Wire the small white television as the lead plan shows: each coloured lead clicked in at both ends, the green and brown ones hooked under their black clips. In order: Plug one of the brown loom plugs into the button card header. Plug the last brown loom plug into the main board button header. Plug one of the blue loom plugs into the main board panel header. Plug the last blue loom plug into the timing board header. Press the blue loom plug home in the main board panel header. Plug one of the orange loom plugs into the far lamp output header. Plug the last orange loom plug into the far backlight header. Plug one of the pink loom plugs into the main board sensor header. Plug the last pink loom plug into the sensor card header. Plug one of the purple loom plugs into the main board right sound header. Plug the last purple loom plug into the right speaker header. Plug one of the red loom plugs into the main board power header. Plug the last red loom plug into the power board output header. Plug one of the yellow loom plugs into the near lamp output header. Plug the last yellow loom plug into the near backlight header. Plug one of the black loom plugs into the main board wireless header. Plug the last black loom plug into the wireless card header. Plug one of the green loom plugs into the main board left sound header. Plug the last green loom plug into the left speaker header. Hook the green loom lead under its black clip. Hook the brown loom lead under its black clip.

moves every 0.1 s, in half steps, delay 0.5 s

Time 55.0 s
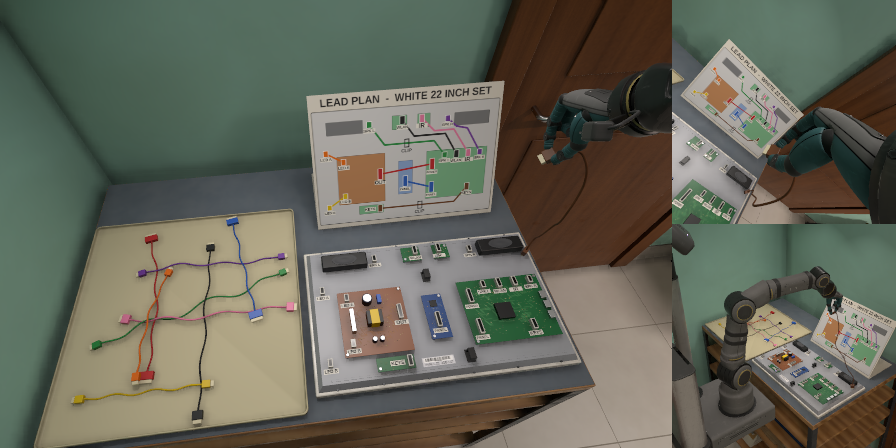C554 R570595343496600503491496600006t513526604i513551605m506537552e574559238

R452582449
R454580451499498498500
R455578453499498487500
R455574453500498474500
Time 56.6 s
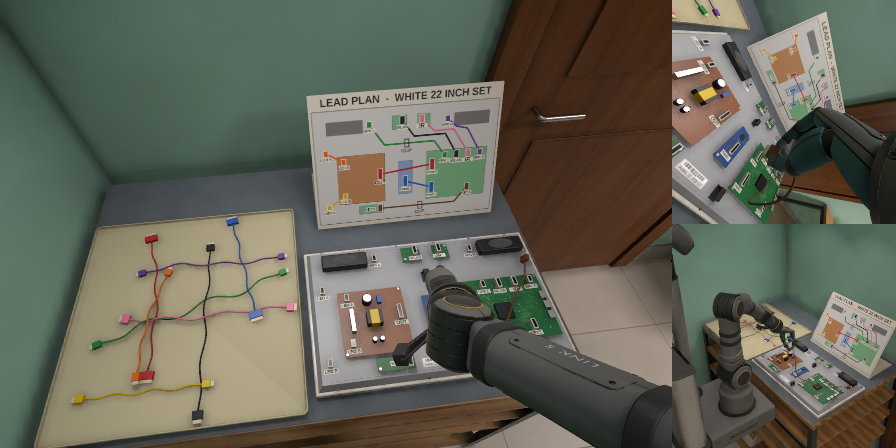C554 R540646311541591506489499599006t513526604i513551605m506537552e569559233

R483564480
R494556490501498490500
R501544497
R503536501
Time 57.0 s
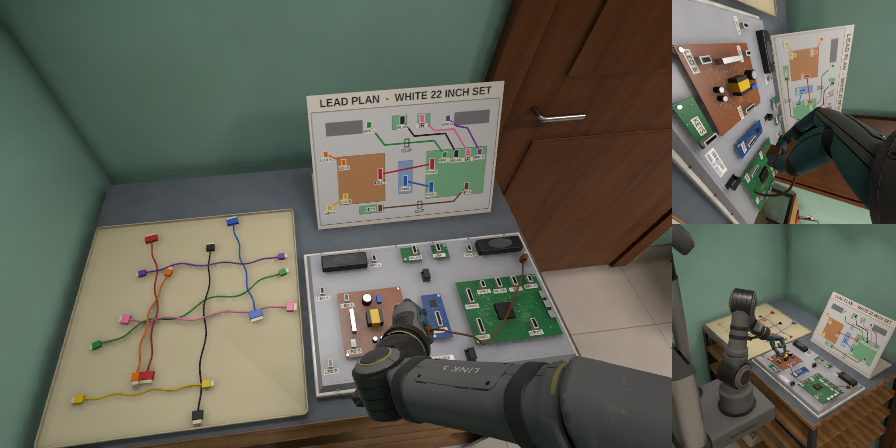C554 R533657304563577509487498599006t513526604i513551605m506537552e559564251

R501522502
hold
hold
hold
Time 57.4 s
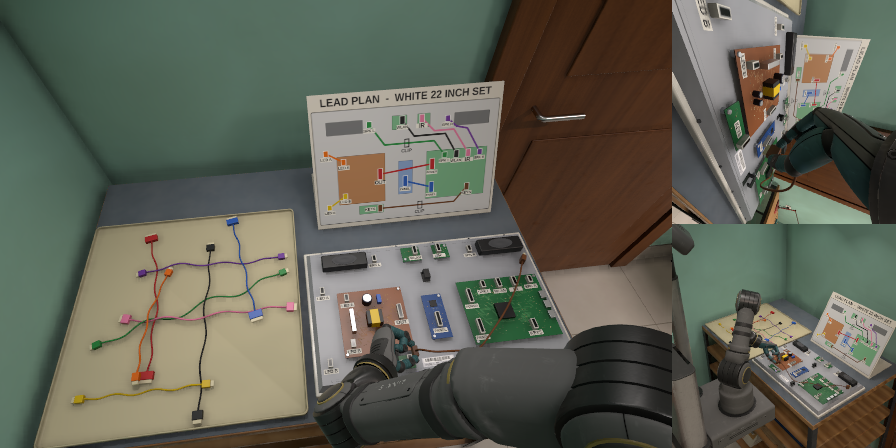C554 R529668300574566511487498599006t513526604i513551605m506537552e547573260

hold
hold
hold
R501502502501504502500
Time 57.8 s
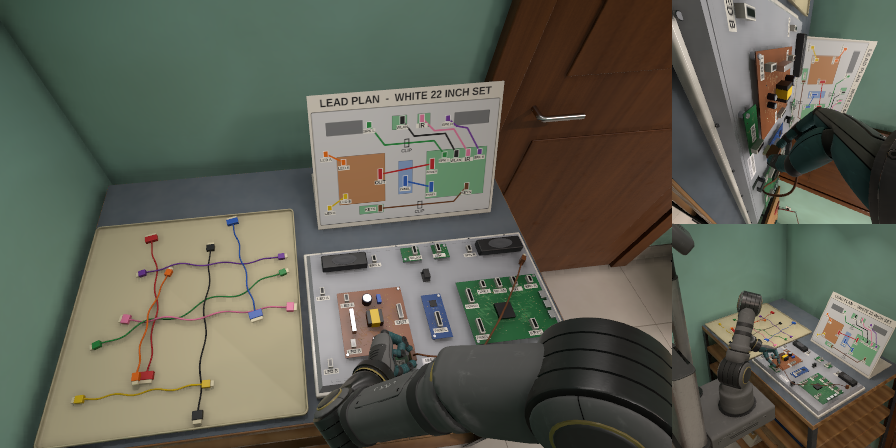C554 R529673300574566511487499599006t513526604i513551605m506537552e544576263

R501504502502506503500
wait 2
R503504501
R503506501
R501506502501500502500
R500506500
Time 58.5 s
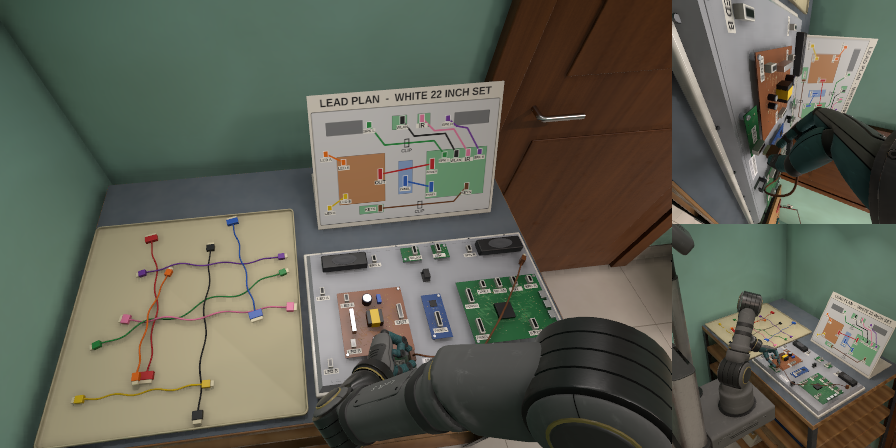C554 R529673301574567510489498599006t513526604i513551605m506537552e544576263

R502506499501502502500
R503506501503502501500
hold
R503504501
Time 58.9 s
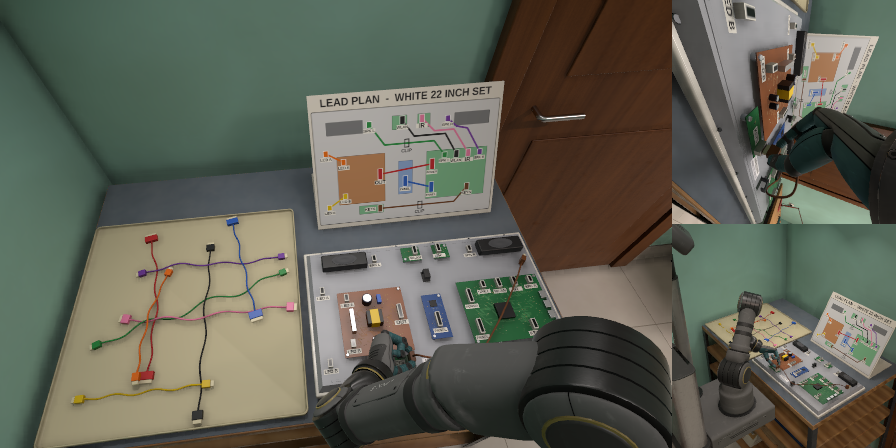C554 R529674301574567510489497599006t513526604i513551605m506537552e544576263

hold
Rt504513497
hold
hold
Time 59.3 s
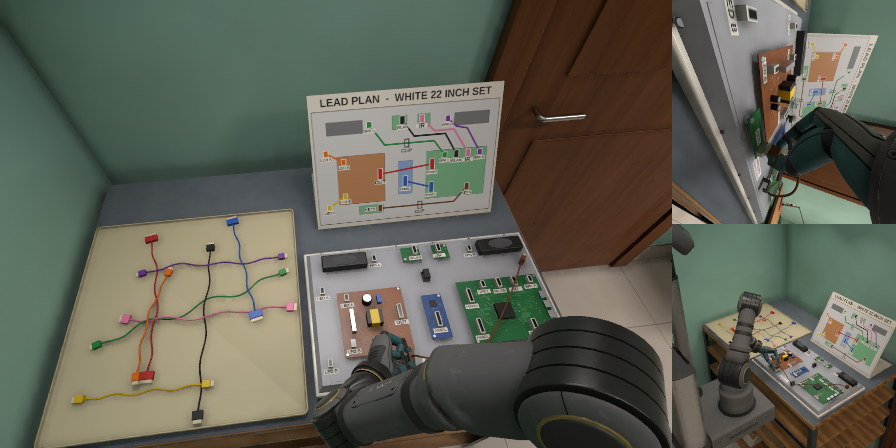C554 R529674300573567510490496599006t512526604i513552605m506537552e543577263

R506504501t504516495i503485495
R506504501501502502500t504523490i504478490m500500501
R506508501503502501500t504525489i504476489
R506508501504504502500i504475488
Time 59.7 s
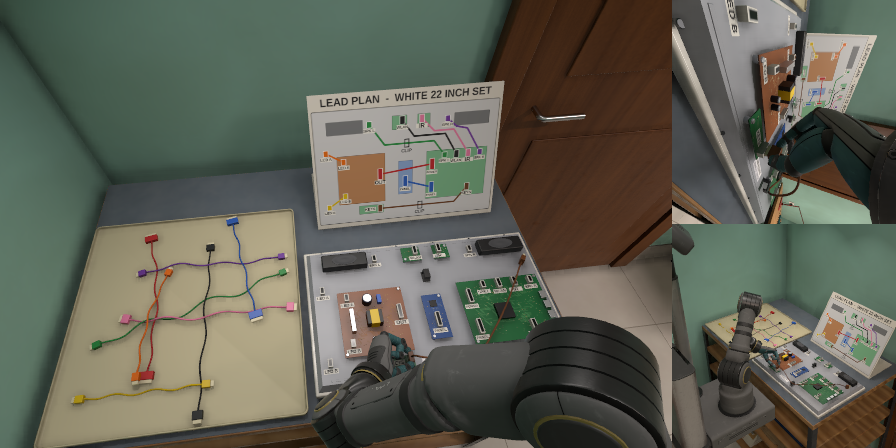C554 R529675300573567510490495599006t512526604i513552605m506537552e543577264

R506508501503502501500t505524490
hold
hold
hold
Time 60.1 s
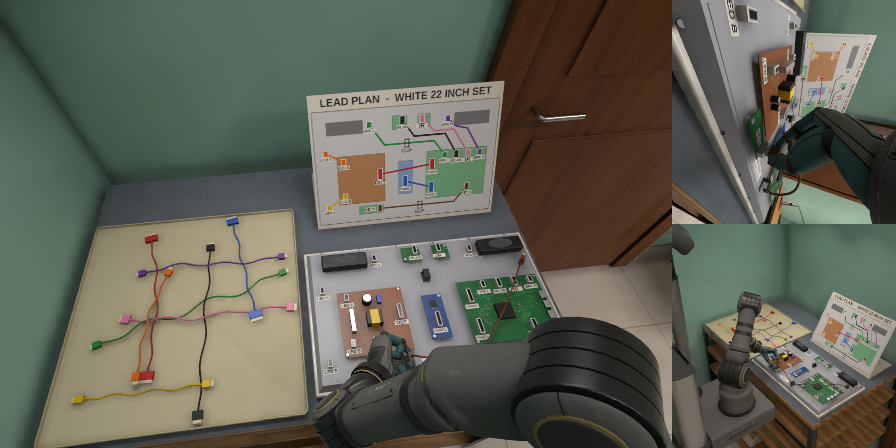C554 R529675300573567510491495599004t512528604i514552605m506537553e543577264

hold
hold
R507504500500502507500
R509504499501502513500
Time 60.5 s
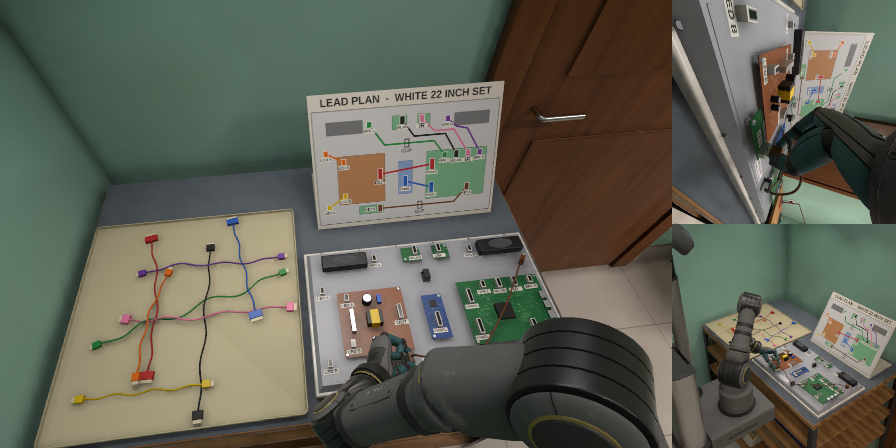C554 R529675300573567511491493599004t511528604i513552605m506537553e542578264

R512506500503502512500t508524490i505475489m500500499
R509510499504502510500
R507510500
R506510501501502502500
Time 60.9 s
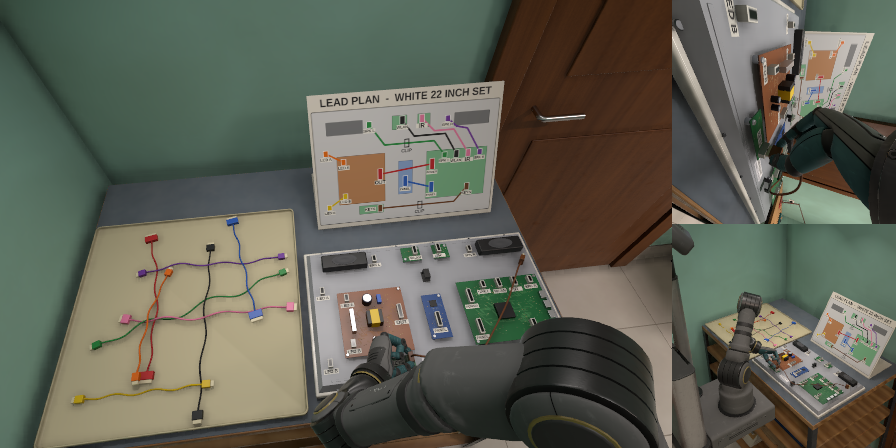C554 R529675300573568511491493599004t511528604i513552605m506537553e542578264

hold
hold
hold
hold
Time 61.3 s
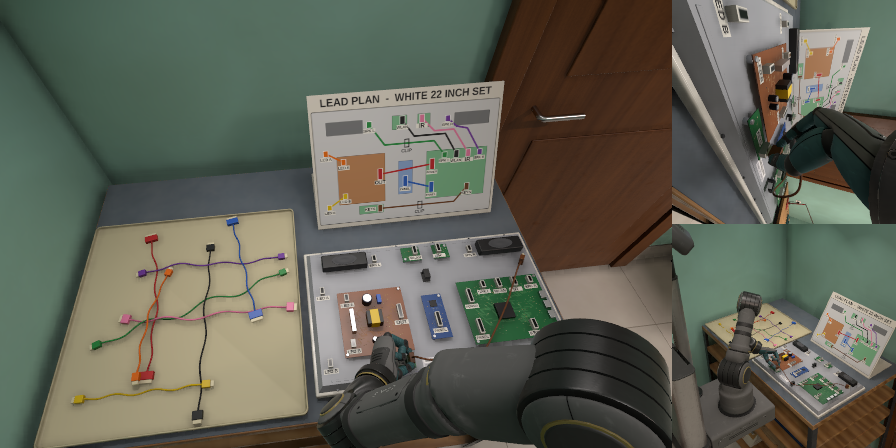C554 R529675300569572512493490599004t512527604i513552605m506537552e543576263

hold
hold
hold
hold
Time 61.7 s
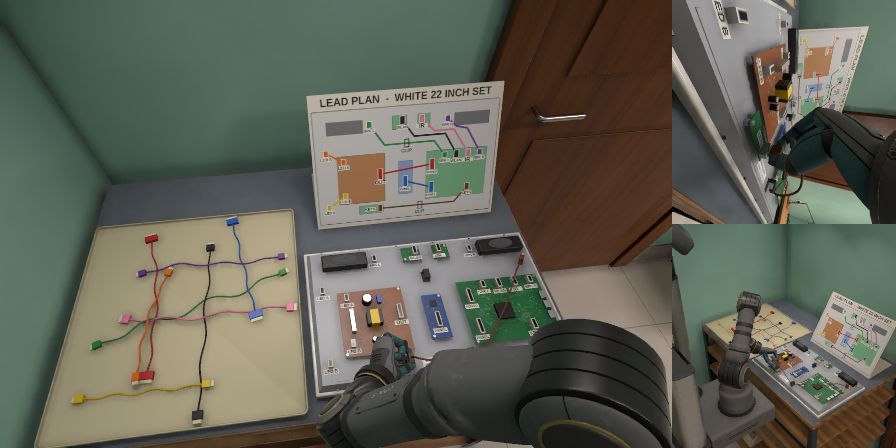C554 R529675300569572512493490599004t512528604i513552605m506537552e543577263

hold
hold
hold
hold
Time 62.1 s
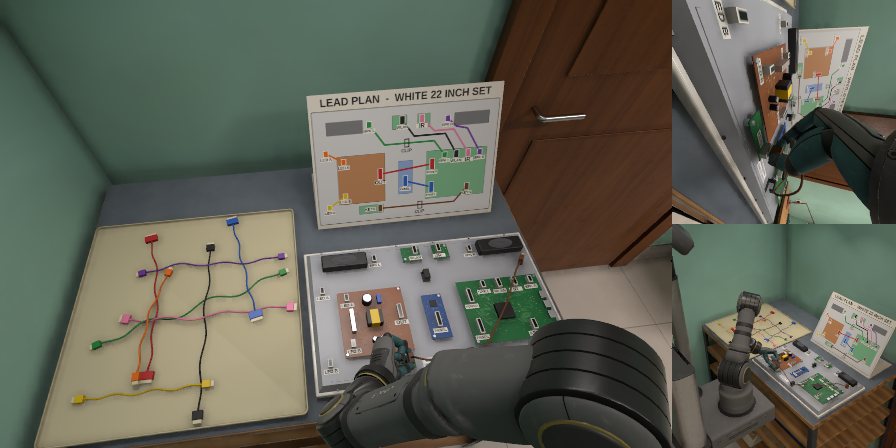C554 R529675300569572512493490599004t512528604i513552605m506537552e543577263

hold
hold
hold
hold
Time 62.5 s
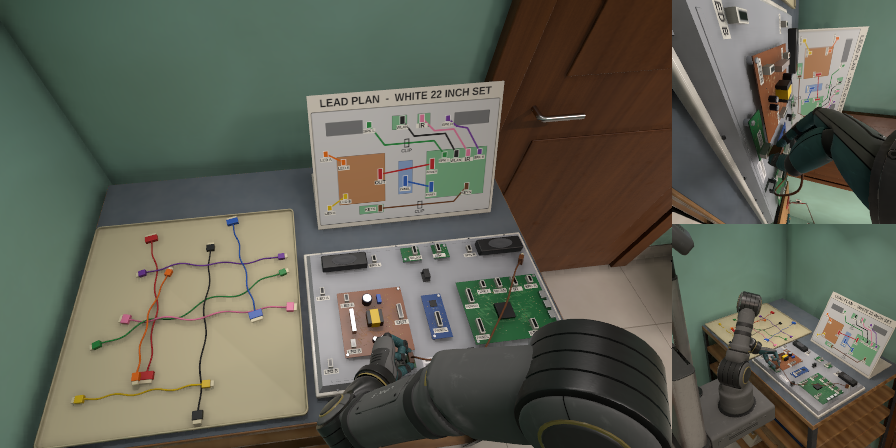C554 R529675300569572512493490599004t512528604i513552605m506537552e543577263

hold
hold
hold
hold
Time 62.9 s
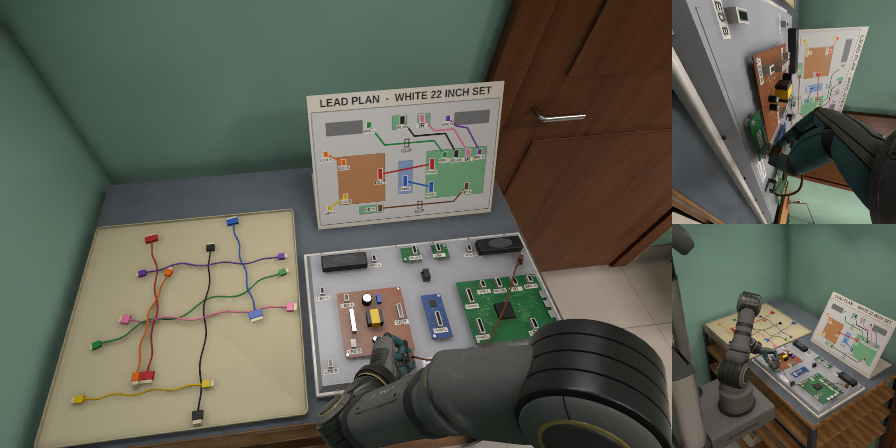C554 R529675300569572512493490599004t512528604i513552605m506537552e543577263

hold
hold
hold
hold
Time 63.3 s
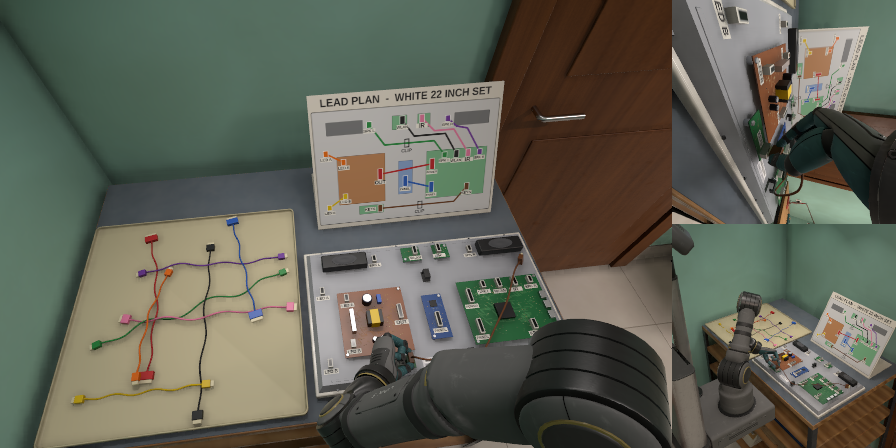C554 R529675300569572512493490599004t512528604i513552605m506537552e543577263

hold
hold
hold
hold
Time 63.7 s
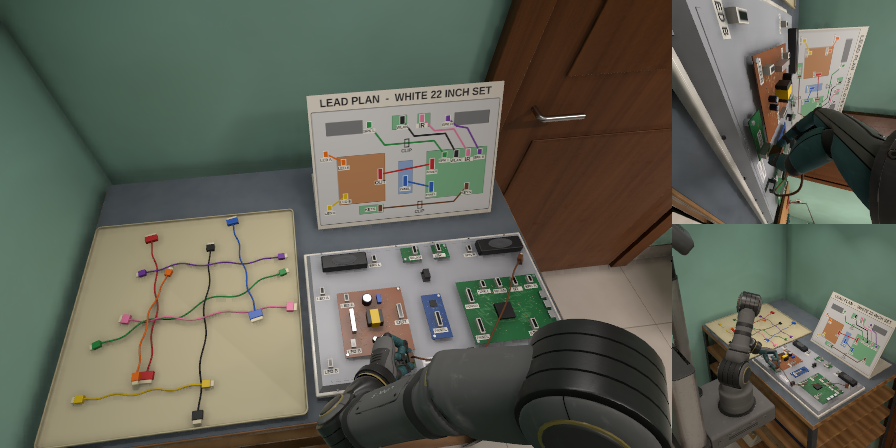C554 R529675300569572512493490599004t512528604i513552605m506537552e543577263

hold
hold
hold
hold
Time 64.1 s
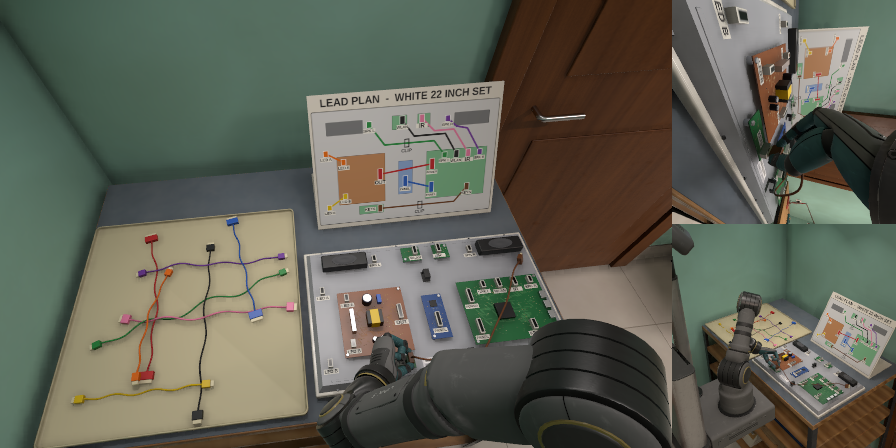C554 R529675300569572512493490599004t512528604i513552605m506537552e543577263

R510506501497500507500t507527488i506472486
R511506503496500512500t507528487
R513508502498502513500i506471485
R510510501501504509500
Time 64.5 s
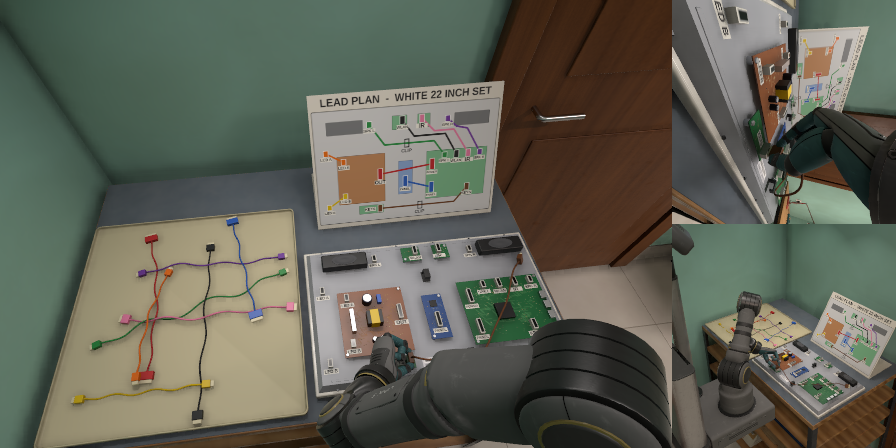C554 R529675300569572512493490599004t512528604i513552605m506537552e543577263

R507516500503506505500
R507518500504506502500
R507518500504504502500
R507512500503502501500
